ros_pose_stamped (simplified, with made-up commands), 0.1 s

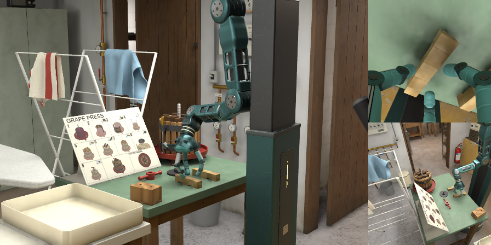R 238 22 47, -14 1 -99, -23 -97 3, 50, tips 0 -33 153, 29 17 152, -29 17 152. Base. Camera -900 1703 621, 56 -81 -18, -82 -57 0
pose: {position: {x: 0.2385, y: 0.0220, z: 0.0472}, orientation: {x: 0.990, y: -0.118, z: -0.071, w: 0.004}}
gripper: {position: 0.0498}
thumb: {thumb_x: 0.0000, thumb_y: -0.0331, thumb_z: 0.1526}
index: {index_x: 0.0288, index_y: 0.0166, index_z: 0.1522}
middle: {middle_x: -0.0287, middle_y: 0.0166, middle_z: 0.1525}
base: {forward: 0.0000, left: 0.0000, turn_left: 0.000}

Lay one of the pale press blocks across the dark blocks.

pose: {position: {x: 0.2382, y: 0.0216, z: 0.0328}, orientation: {x: 0.991, y: -0.118, z: -0.064, w: 0.009}}
gripper: {position: 0.0405}
thumb: {thumb_x: 0.0000, thumb_y: -0.0279, thumb_z: 0.1526}
index: {index_x: 0.0248, index_y: 0.0146, index_z: 0.1522}
middle: {middle_x: -0.0248, middle_y: 0.0136, middle_z: 0.1525}
base: {forward: -0.0001, left: 0.0000, turn_left: 0.000}
